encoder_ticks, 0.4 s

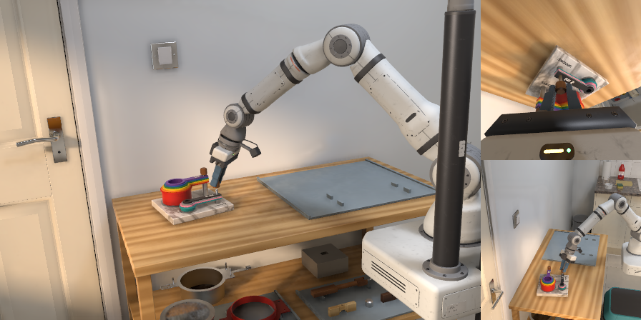R joints -40 37 89 7 31 -13, 569 447 94, 26 29 -92, -75 67 0, 21. Torso joints 404. Base. Camera -833 854 571, 91 -32 -27, -34 -94 -6
1591,2471,3066,2123,2398,1899,21,404,0,0,2048

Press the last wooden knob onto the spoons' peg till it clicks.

1591,2477,3073,2125,2385,1897,11,404,0,0,2048
